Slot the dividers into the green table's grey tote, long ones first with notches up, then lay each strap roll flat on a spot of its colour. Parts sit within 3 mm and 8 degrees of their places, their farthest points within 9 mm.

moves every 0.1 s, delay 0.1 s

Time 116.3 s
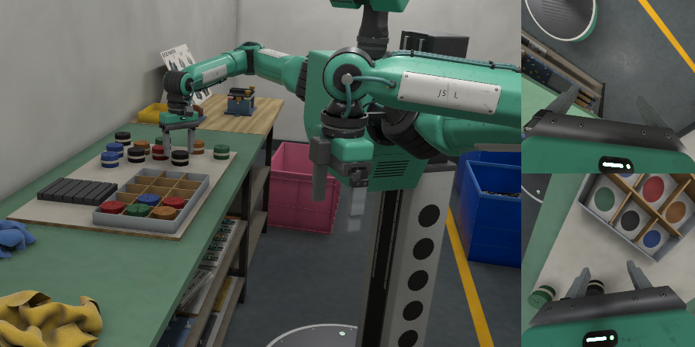C519 R440626650500600500421500439070e498562725 L531582442500600501533501406110e624535430

R496501548
R497502540
R498504527
R499505515501499500500
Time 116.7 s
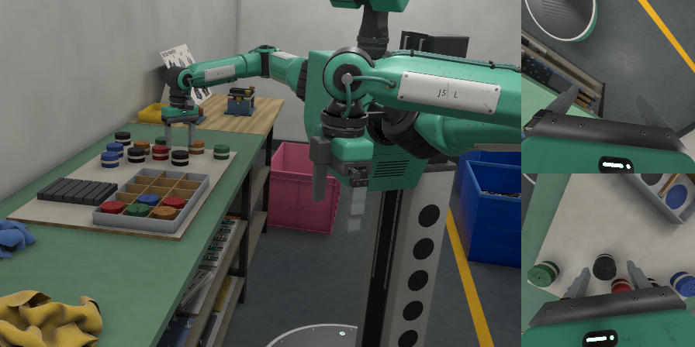C519 R438627669500600500421500439070e509564729 L531582442500600501533501406110e624535430

R500503506
hold
hold
hold
hold
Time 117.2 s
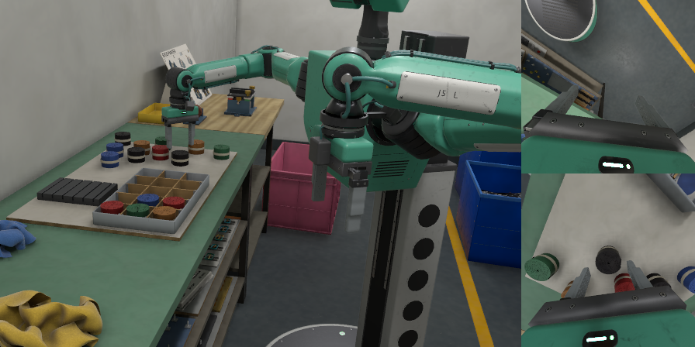C519 R437628671500600501421501438070e509564730 L531582442500600501533501406110e624535430

R501499499
R501499498
hold
hold
hold
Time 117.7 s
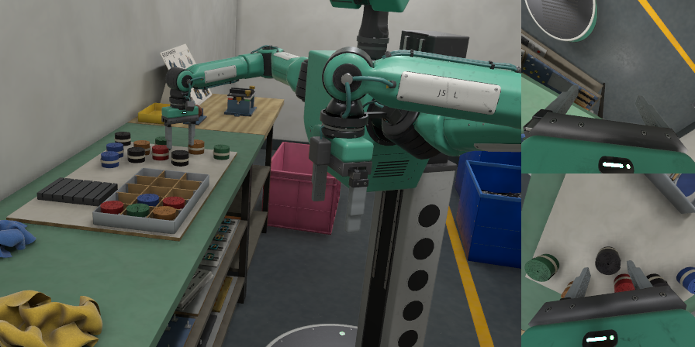C519 R438628671500600501422501438070e509564729 L531582442500600501533501406110e624535430

R500504500
R500508499500501500500
R501511499
R501512500
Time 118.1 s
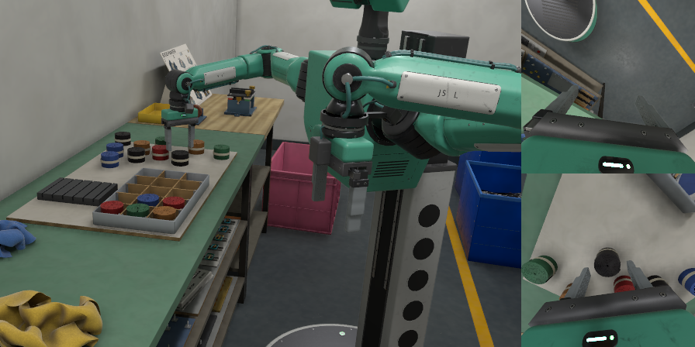C519 R437631670501600501421501439070e508564729 L531582442500600501533501406110e624535430

R501510500
R501507500
R501504500
hold
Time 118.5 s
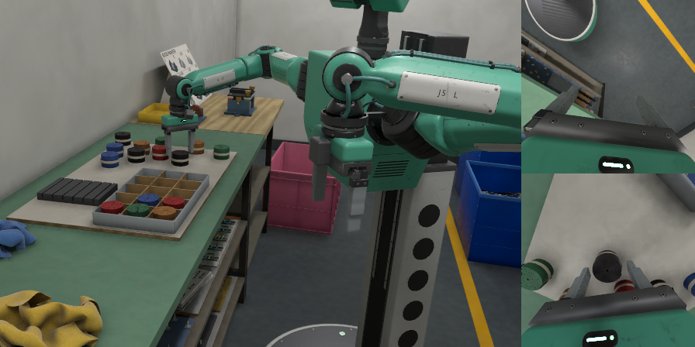C519 R437635670501600501421501439070e508564729 L531582442500600501533501406110e624535430

R501500501
R501500501500500501460
R501500500500500501460
R501499500500500500460
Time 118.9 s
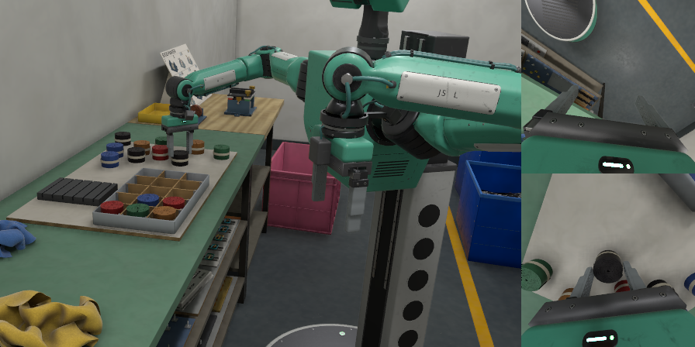C519 R437635670500600501421500439056e508564729 L531582442500600501533501406110e624535430

R501499500499500500490
R501499500499500500490
R501499500500500500490
hold
